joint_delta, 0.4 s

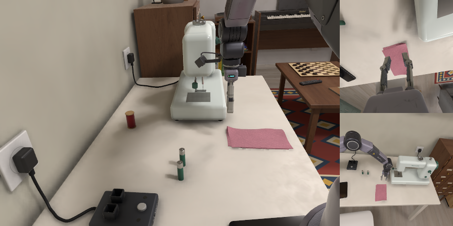R joints -8 62 75 0 46 -79, 527 77 850, -6 -1 -100, 100 -4 -6, 30. Camera -118 137 1156, 88 15 -45, 14 -99 -7

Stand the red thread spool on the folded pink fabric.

R496494507501500508509
